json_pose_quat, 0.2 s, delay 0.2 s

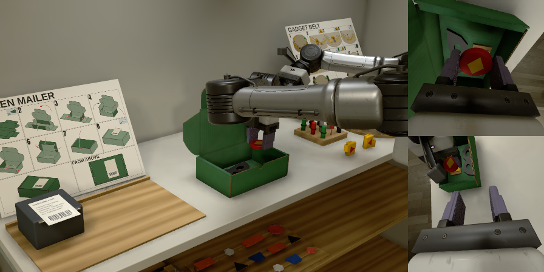R 642 -128 202, 0 83 -56, 100 -2 -3, 44. L 558 36 105, -1 0 -100, -100 -1 1, 52. Base. Camera -373 1031 673, 71 -59 -38, -63 -77 2
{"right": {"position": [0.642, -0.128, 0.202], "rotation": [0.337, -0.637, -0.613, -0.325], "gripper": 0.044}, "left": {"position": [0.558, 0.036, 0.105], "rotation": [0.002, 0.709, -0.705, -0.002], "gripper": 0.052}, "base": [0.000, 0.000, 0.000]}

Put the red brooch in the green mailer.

{"left": {"position": [0.545, 0.024, 0.029], "rotation": [0.001, 0.705, -0.710, -0.003], "gripper": 0.042}}
